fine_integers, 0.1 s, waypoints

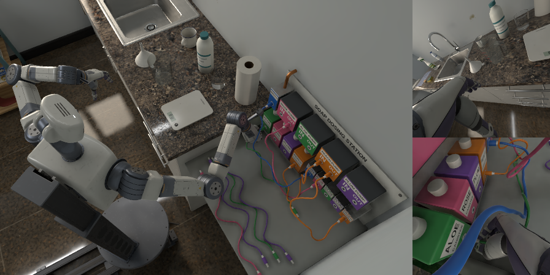R 648 -503 46, 70 0 -71, -49 -73 -48, 0, tips 15 37 125, 16 57 126, 6 43 74, -10 40 66, -21 39 59. L 402 198 272, 0 0 -100, -100 0 0, 96, tips 15 12 123, 21 -106 124, 4 -106 125, -13 -107 122, -28 -104 102. Base. Camera -152 -688 1375, 42 26 -87, 47 -88 -4
64771,-50324,4613,-24903,9787,-10169,0,1496,3661,12467,1585,5650,12623,579,4348,7421,-991,4034,6561,-2144,3917,5945,40171,19841,27166,22222,-22198,-5,9600,1510,1199,12309,2107,-10567,12423,400,-10621,12530,-1252,-10689,12155,-2813,-10439,10221,0,0,0

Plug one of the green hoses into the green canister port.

65049,-50412,4612,-24896,9638,-10262,0,1597,4834,12083,1784,4393,12139,628,4348,7171,-991,4034,6361,-2094,3917,5745,40197,19760,27075,22215,-22199,-2,9600,1510,1197,12309,2107,-10566,12423,400,-10620,12530,-1252,-10689,12155,-2813,-10439,10221,5,-3,5
